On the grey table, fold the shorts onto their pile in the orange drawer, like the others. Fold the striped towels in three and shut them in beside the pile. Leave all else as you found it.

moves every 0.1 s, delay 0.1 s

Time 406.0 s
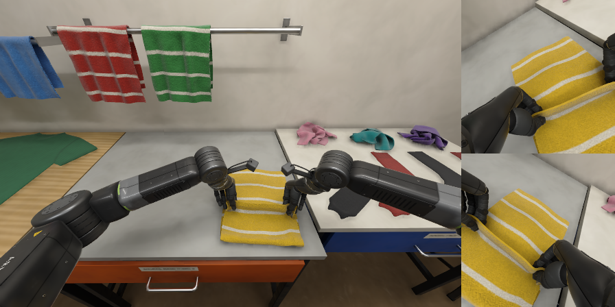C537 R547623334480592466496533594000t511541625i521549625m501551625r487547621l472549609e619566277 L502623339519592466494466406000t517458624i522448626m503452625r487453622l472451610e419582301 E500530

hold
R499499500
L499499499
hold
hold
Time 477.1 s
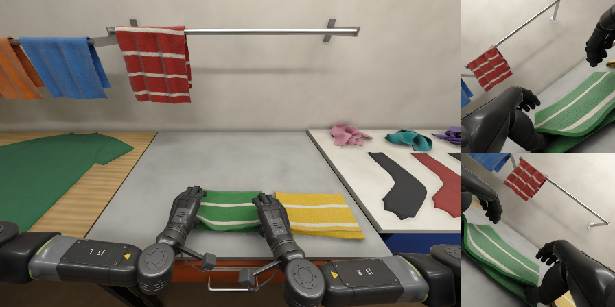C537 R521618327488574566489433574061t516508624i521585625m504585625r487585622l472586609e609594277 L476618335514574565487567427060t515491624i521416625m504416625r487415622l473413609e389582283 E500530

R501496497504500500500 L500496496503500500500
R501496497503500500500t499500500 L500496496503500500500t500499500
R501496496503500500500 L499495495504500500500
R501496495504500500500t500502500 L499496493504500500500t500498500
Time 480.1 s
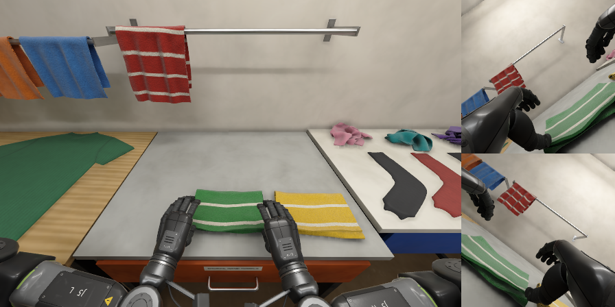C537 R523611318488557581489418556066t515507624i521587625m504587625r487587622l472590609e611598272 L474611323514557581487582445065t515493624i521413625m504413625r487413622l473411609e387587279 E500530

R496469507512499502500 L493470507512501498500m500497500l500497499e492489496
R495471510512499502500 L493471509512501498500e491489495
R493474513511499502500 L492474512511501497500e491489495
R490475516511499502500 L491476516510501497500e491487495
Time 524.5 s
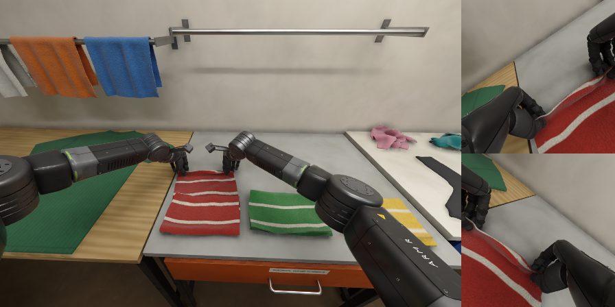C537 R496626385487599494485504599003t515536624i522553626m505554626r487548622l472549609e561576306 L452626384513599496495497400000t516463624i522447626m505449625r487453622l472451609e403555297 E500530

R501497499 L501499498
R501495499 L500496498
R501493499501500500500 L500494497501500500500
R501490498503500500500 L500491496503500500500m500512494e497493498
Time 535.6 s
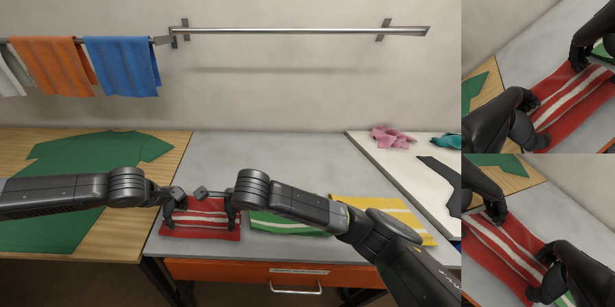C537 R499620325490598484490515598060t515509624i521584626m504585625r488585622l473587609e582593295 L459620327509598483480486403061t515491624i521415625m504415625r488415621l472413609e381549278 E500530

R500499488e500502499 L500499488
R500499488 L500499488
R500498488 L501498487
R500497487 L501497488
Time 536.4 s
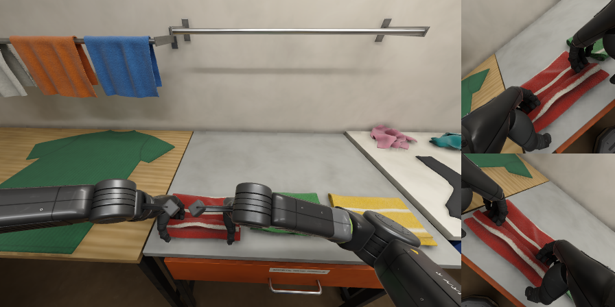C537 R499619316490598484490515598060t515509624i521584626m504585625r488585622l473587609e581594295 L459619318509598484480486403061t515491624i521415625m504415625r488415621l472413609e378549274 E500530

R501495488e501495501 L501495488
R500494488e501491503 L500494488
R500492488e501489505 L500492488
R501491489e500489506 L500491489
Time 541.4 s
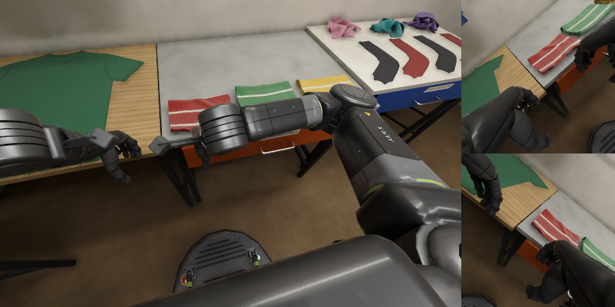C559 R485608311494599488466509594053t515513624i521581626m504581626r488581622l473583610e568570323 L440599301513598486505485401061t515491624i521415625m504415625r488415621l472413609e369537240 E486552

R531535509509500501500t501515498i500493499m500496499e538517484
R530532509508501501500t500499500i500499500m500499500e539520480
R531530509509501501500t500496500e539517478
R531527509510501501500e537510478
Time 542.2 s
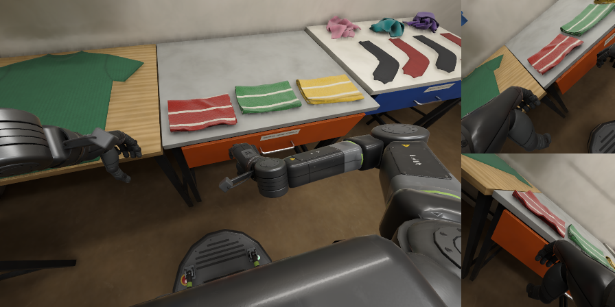C559 R511634320489598519468479592049t515515624i521579626m504579625r488580622l473582610e599582305 L440600301513598486505485401061t515491624i521415625m504415625r488415621l472413609e369537240 E486552

R537520504518502505500e532501468
R537519503518502505500e528499471
R536519503517502504500e522499474
R535518504517502504500
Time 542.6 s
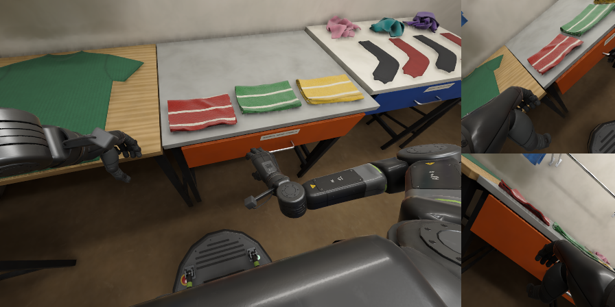C559 R526642322484589543473455585049t515515624i521579626m504579625r488580622l473582610e613583292 L440599301513598486505485401061t515491624i521415625m504415625r488415621l472413609e368537240 E486552

R533515505517501504500
R531514506517501504500
R529513508517502505500
R525512508517502505500
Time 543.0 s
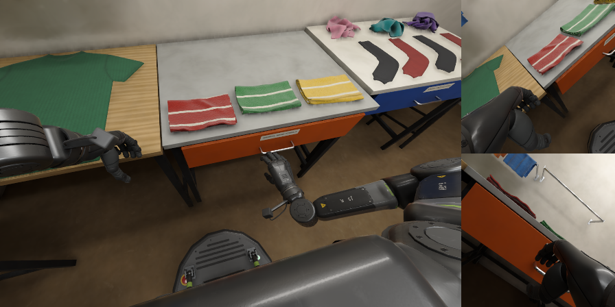C559 R539648326480575563478434572049t515515624i521579626m504579625r488580622l473582610e619583284 L440599301513598486505486401061t515491624i521415625m504415625r488415621l472413609e368537240 E486552

R524511508517502505500
R523510509517502504500e493513500
R522509509517502504500e491515502
R521509509517502505500
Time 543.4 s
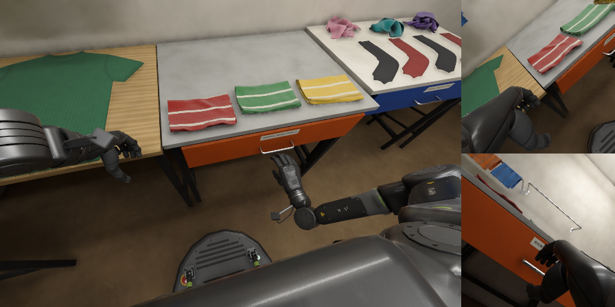C559 R549653330478556580484417554049t515515624i521579626m504579626r488580622l473582610e617588281 L440599301513598486505486401061t515491624i521415625m504415625r488415621l472413609e368537240 E486552

R521508509516502505500
R518506509515502504500
R510503505510502502500
R503501501
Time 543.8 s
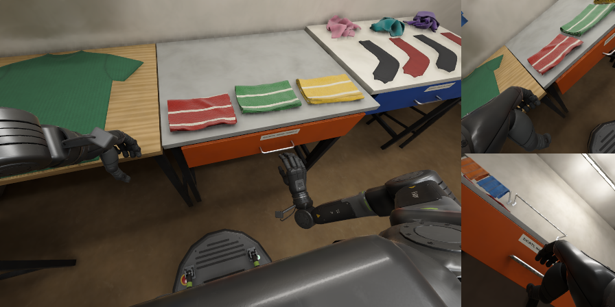C559 R557655333476535590491407534049t515515624i521579626m504579626r488580622l473582610e613595281 L440599301513598486505486401061t515491624i521415625m504415625r488415621l472413609e368537240 E486552

hold
R500499500500500500500
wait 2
R497499511
R495498521
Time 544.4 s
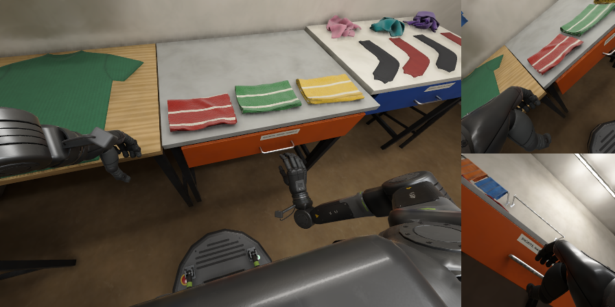C559 R558655334477534591492406533049t515515624i521579626m504579625r488580622l473582610e612596281 L440599301513598486505485401061t515491624i521415625m504415625r488415621l472413609e368537240 E486552

R493498525
R493499525
R493498526
R494498524e492499510
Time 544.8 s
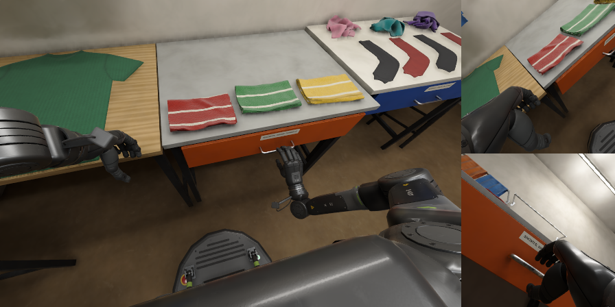C559 R555655343477534591492406533049t515515624i521579626m504579625r488580622l473582610e610597284 L440599301513598486505485401061t515491624i521415625m504415625r488415621l472413609e368537240 E486552

R496499514
hold
hold
hold
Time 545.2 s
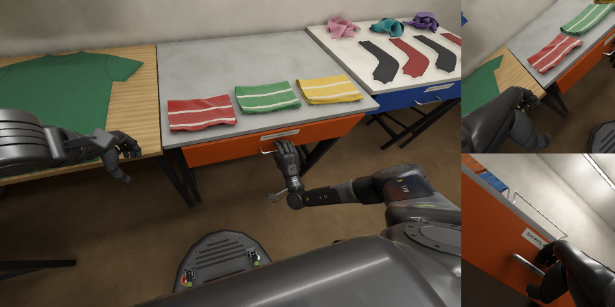C559 R554655350477534591492406533049t515515624i521579626m504579625r488580622l473582610e607597286 L440599301513598486505485401061t515491624i521415625m504415625r488415621l472413609e368537240 E486552

hold
hold
R499499500
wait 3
Rt500505501i500495500m500495500r500495500l500496500
hold
Ri500495500m500495500r500495500
Rt500505500i500494500m500495500r500495500l500496500
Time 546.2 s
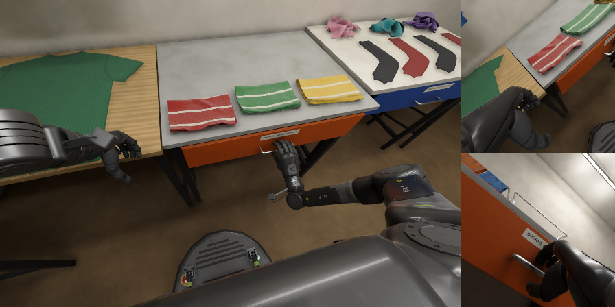C559 R553655350477534591492406533042t515518625i521575626m504575626r488576622l473579610e607597286 L440599301513598486505485401061t515491624i521415625m504415625r488415621l472413609e368537240 E486552

Rt500505500i500494500m500495500r500494500
Rt500505500i500494500m500495500r500494500l500496500
Rt500505500i500494500m500495500r500494500l500496500
Rt500506500i500494500m500495500r500494500l500496500
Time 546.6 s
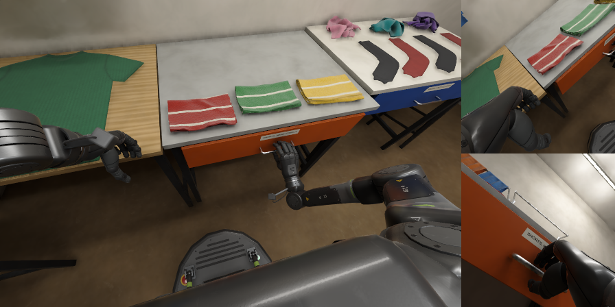C559 R553655350477534591492406533030t515524625i521568626m504569626r488569622l472575610e607597286 L440599301513598486505485401061t515491624i521415625m504415625r488415621l472413609e368537240 E486552

Rt500506500i500494500m500494500r500494500l500496500
Rt500506500i501494500m500494500r500494500l500495500
Rt500506500i501494500m500494500r500494500l500495500
Rt500506500i500494500m500494500r500494500l500494500
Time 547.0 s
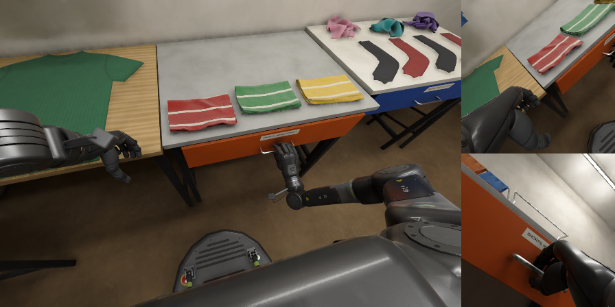C559 R553655350477534591492406533016t515530625i521561626m504562626r488562622l472569610e607597286 L440599301513598486505485401061t515491624i521415625m504415625r488415621l472413609e368537240 E486552

Rt500506500i500494500m500494500r500494500l500494500
Rt500506500i500493500m500494500r500494500l500494500
Rt500501499m500494499r500495500l500494500
Rt500507498i499497499m500499499r500494499l500491500
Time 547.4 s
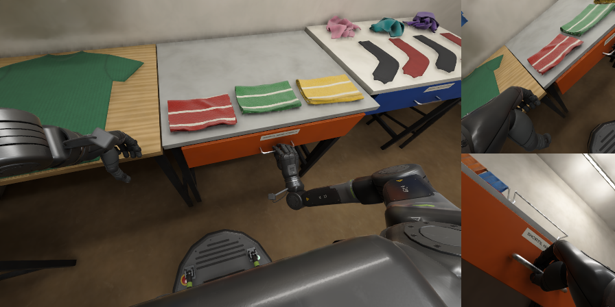C559 R553655350477534591491406533003t515536625i521554626m504555626r488554622l472562610e607597286 L440599301513598486505485401061t515491624i521415625m504415625r488415621l472413609e368537240 E486552

Rt502521491i499490495m500497497r500496498l500491500
Rt504535483i498483491m501494496r501495498
Rt505539478i498481490m501492496r501494497l502496499
R500498498i498483491m500495497l502494498
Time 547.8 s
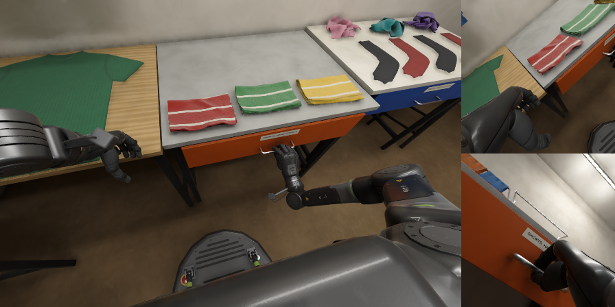C559 R553655350477534591491406533000t516539624i522550624m504550623r487551622l471555611e607597286 L440599301513598486505485401061t515491624i521415625m504415625r488415621l472413609e368537240 E486552

Rt505536480l502493497
Ri498483491m500497498
R500497498l503493498
hold
hold
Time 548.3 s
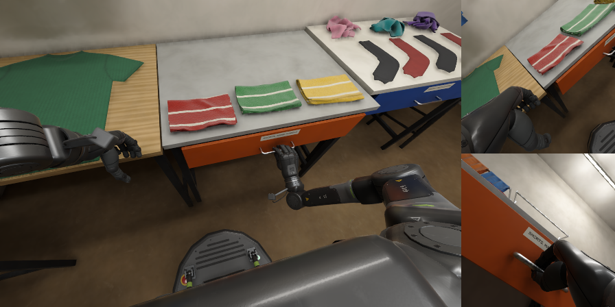C559 R553655350477534591490406533000t515540623i521549624m505548622r487550621l471555611e607597286 L440599301513598486505485401061t515491624i521415625m504415625r488415621l472413609e368537239 E486552

hold
Rl504492497
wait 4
Ri498484492m500498499l504493497
hold
hold
R500498496
R501499494
R502499489
R503499485
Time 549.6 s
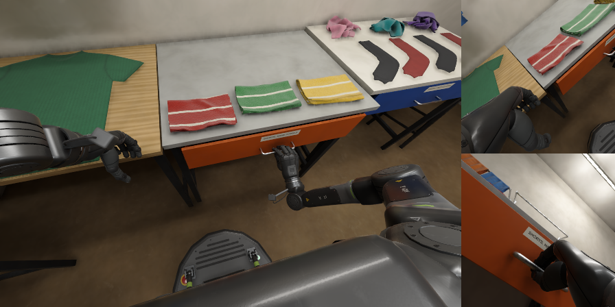C559 R554655349477534591490406533000t516541623i522549624m504548622r487550621l472556610e607597286 L440599301513598486505485401061t515491624i521415625m504415625r488415621l472413609e368537239 E486552

R504499479499500501500t505534481i497485492l503493497
R505499476
R506499471
R507499469499500502500t505534482i498484492m500496498
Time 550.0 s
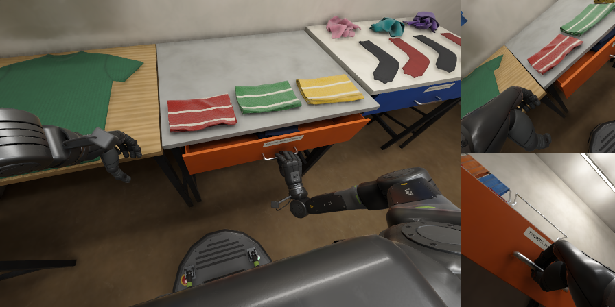C559 R556655341477535591490406533000t515541623i522550624m504548622r487550621l472556610e610597284 L440599301513598486505485401061t515491624i521415625m504415625r488415621l472413609e368537239 E486552

R508499465498500501500e508497491
R509499462e508497491
R510498459i500483492r501495498
R511499458499501502500
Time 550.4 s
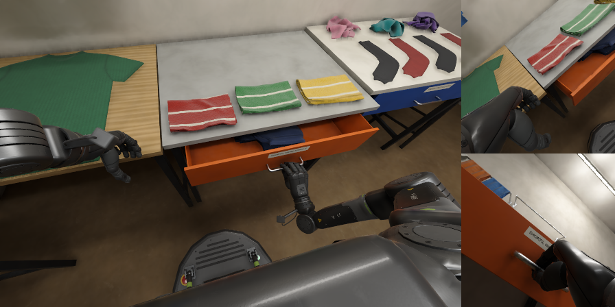C559 R559656328477536590489407535000t515542623i519550624m504548622r487550621l471556610e613596280 L440600301513598486505485401061t515491624i521415625m504415625r488415621l472413609e368537240 E486552

R511498457498501502500i500482492m501496498e512501476
R511499456e513501471
R511499455499500501500e512501470
R511499456499500501500e510501472
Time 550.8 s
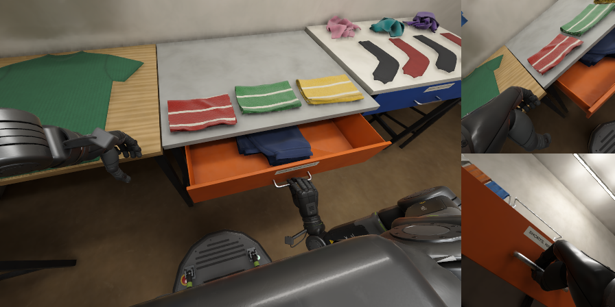C559 R563656310477538590490407536000t515541623i521550625m505548622r487550622l471556610e617596271 L440599301513598486504485401061t515491624i521415625m504415625r488415621l472413609e368537240 E486552

R510499457e509500472
R510499458499500501500e508500472
R510499460499500501500e507500472
R509499462498501501500m500496498e506499472
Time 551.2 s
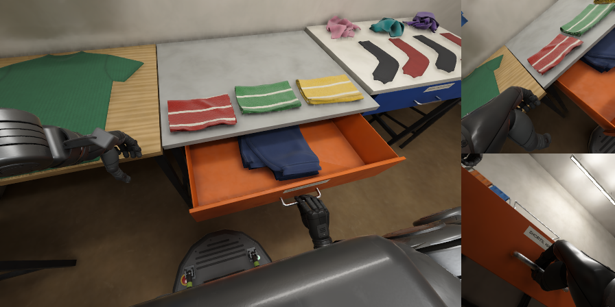C559 R568655293477539589489408537000t515541623i521550625m505548622r487549621l472556610e621596260 L440599301513598486505485401061t515491624i521415625m504415625r488415621l472413609e368537240 E486552

R508499465e505499473
R507499468499500501500e504498474
R507499471e503498477
R506499475499500501500e502498480
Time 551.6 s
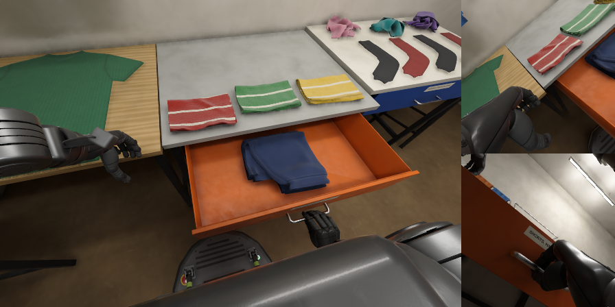C559 R571655280477540589489408539000t515541623i521550625m505548622r487549621l472556610e623596249 L440599301513598486505485401061t515491624i521415625m504415625r488415621l472413609e368537240 E486552

R504499480e501499484
R503499484e500499487
R502499489e500499490
R501499493t505534482e500499492
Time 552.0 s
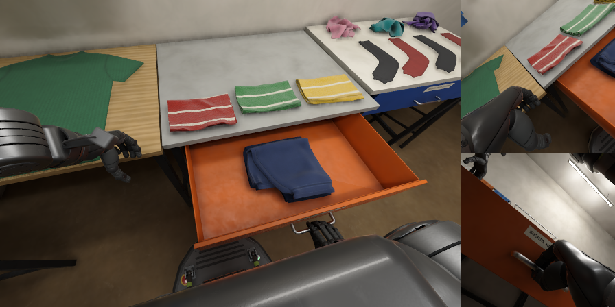C559 R573656272477540589489409539000t515541623i521550625m505548622r488549621l472556610e624595242 L439599301513598486505486401061t515491624i521415625m504415625r488415621l472413609e368537240 E486552

R500499497 L499500500
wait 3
Rt502518493i499491496m500498499r500497499l502496499
Rt500501500i500499500m500499500r500499500l500500501
Rt500499500i500501500m500501500r500501500l500501500
Rt500499500i500501500m500502500r500502500l500502500
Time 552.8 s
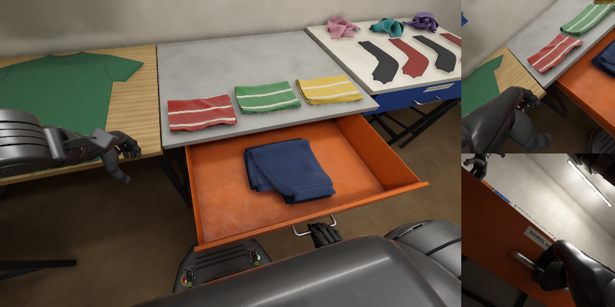C558 R573655271477540589489408539000t515539624i521551626m505548623r487550622l471557611e624595241 L439599301513598486505486401061t515491624i521415625m504415625r488415621l472413609e368537240 E486552

Rt500499499i500502499m500503499r500503500l501501499
Rt500498500i500503500m500503500r500503500l500502499
Rt500491500i500511500m500510501r501508499l501506499
Rt500486500i500516500m500516502r501512500l499512500
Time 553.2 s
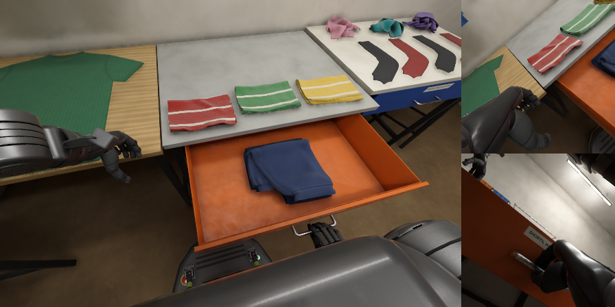C558 R573655271477540589490409539001t515537624i521554625m505552622r487553622l472559609e624595241 L439599301513598486505486401061t515491624i521415625m504415625r488415621l472413609e368537240 E486552

Rt500483500i500519500m499517502r500516500l500513500
Rt500482501i500518501m499519502r500517500l500516500
Rt500482500i500518500m499520501r500518500l500519500
Ri500516500m500516500r500514500l501512500
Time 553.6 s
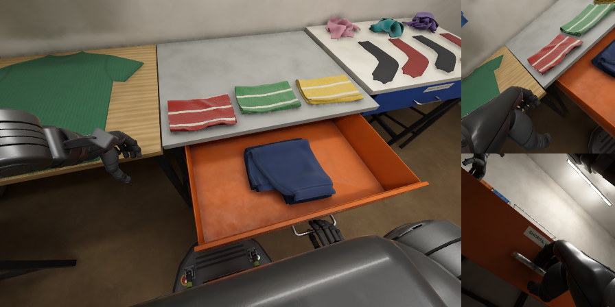C558 R573656271477541589490409539042t515516625i521573625m504574625r488573622l472577610e624595241 L439599301513598486505486401061t515491624i521415625m504415625r488415621l472413609e368537240 E486552

Rt500493500i500516500r500512500
Ri501512499m500505500l501503499
Ri501510499m500501500
Rr500501500l500502500
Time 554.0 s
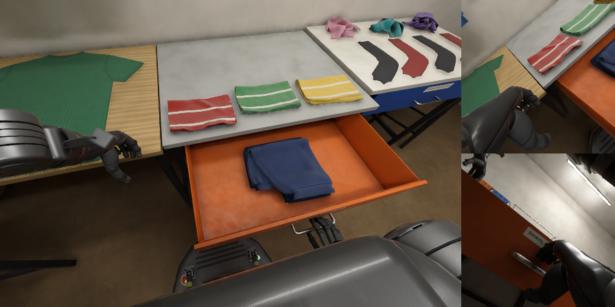C558 R573656271477540589490409539066t515507625i521588625m504587625r488587622l473588609e623595241 L439599301513598486505486401061t515491624i521415625m504415625r488415621l472413609e368537240 E486552

Ri500505500l499501500
hold
Ri500502501
hold
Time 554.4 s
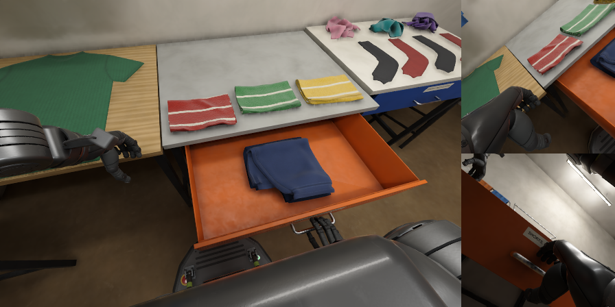C558 R573656271477540589490408539067t515507625i521591625m504587625r488588622l473587610e623595241 L439599301513598486505486401061t515491624i521415625m504415625r488415621l472413609e368537240 E486552

Ri500501500
Ri499500500
Ri500499500
hold
R500499499498500499500i500498500
R502499495496498499500
R503499491495497498500i500498500e506490496
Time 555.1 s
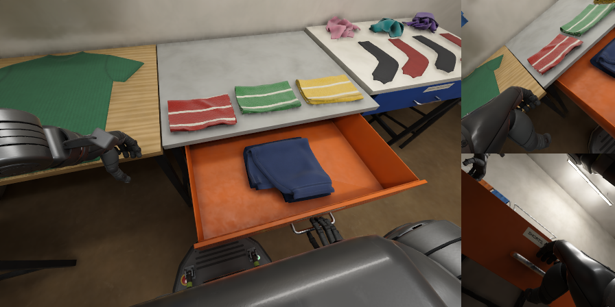C558 R573655270477542588489409540066t515507625i521589625m504587625r488588622l473587610e624595241 L439599301513598486505486401061t515491624i521415625m504415625r488415621l472413609e368537240 E486552

R503498490495497498500i500498500e506489494
R503498489495496498500e505491496
R503498489495496499500
R503499489495496499500
